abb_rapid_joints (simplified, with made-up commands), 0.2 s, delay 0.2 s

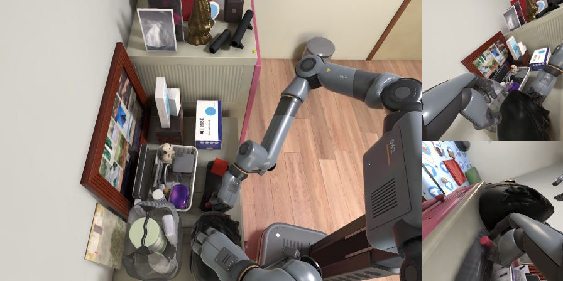R joints 55 48 -85 109 20 -18 6, 537 61 1131, 56 19 -80, -9 98 16, 3, tips 16 33 122, 25 61 124, 6 44 67, -13 41 59. L joints 7 65 9 138 72 -73 24, 494 234 1360, 11 -18 -98, -89 41 -18, 29, tips 17 -24 123, 26 -70 124, 6 -70 124, -15 -70 121. Torso joints 924. Camera 494 361 2058, 10 -50 -86, -97 -22 2
T_ROB_R: MoveAbsJ [55.4,48.1,-85.3,108.5,19.5,-18.2,5.8], v10, fine, tool0;
T_ROB_R: g_MoveTo 2.7;
T_ROB_R: Set_thumb [16.0,33.3,122.4];
T_ROB_R: Set_index [24.8,61.0,124.2];
T_ROB_R: Set_middle [5.6,44.0,66.9];
T_ROB_R: Set_ring [-13.3,40.8,59.5];
T_ROB_L: MoveAbsJ [6.9,65.3,9.4,138.2,72.1,-72.6,23.6], v10, fine, tool0;
T_ROB_L: g_MoveTo 29.2;
T_ROB_L: Set_thumb [16.5,-24.0,123.3];
T_ROB_L: Set_index [25.6,-69.6,124.4];
T_ROB_L: Set_middle [5.6,-69.9,124.3];
T_ROB_L: Set_ring [-14.7,-70.1,120.8];
Set_torso [924.3];

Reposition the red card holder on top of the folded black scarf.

T_ROB_R: MoveAbsJ [56.6,49.3,-85.4,110.2,20.5,-18.7,6.1], v60, fine, tool0;
T_ROB_R: g_MoveTo 0.0;
T_ROB_R: Set_thumb [18.0,41.2,120.4];
T_ROB_R: Set_index [24.8,53.0,121.2];
T_ROB_R: Set_middle [5.6,44.5,63.9];
T_ROB_R: Set_ring [-13.3,42.2,56.8];
T_ROB_L: MoveAbsJ [9.9,66.4,5.3,138.9,69.5,-72.8,27.6], v100, fine, tool0;
T_ROB_L: g_MoveTo 33.4;
T_ROB_L: Set_thumb [16.5,-21.4,123.3];
T_ROB_L: Set_index [25.6,-71.6,124.4];
T_ROB_L: Set_middle [5.6,-72.0,124.3];
T_ROB_L: Set_ring [-14.7,-72.2,120.8];
